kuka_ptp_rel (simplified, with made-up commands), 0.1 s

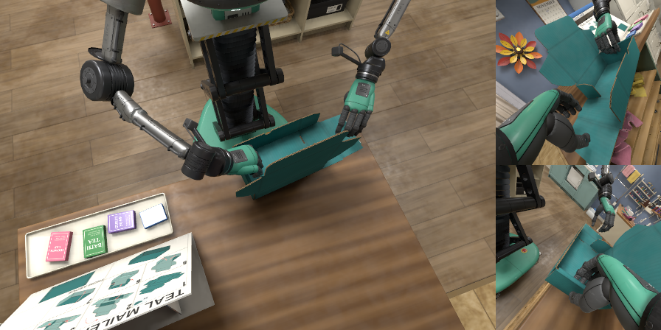R joints 33 36 -36 96 79 -84 -64, 425 -119 861, -1 0 -100, -14 99 0, 21, tips 15 28 124, 20 64 125, 3 64 125, -12 63 121, -28 65 109. L joints 18 83 -57 124 -25 -8 87, 387 204 853, 29 -24 -93, -73 57 -38, 46, tips 15 -16 124, 21 -77 125, 4 -78 125, -13 -78 121, -27 -80 109. Torso joints 304. Base. Camera 700 -198 1598, -35 12 -93, 32 95 1

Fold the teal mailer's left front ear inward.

R: PTP_REL {A1 0.08, A2 0.64, A3 1.03, A4 1.10, A5 0.90, A6 -0.31, A7 1.22}
R: GRIP(30.1)
L: PTP_REL {A1 -7.10, A2 -0.74, A3 4.81, A4 0.63, A5 -8.98, A6 -3.46, A7 7.52}
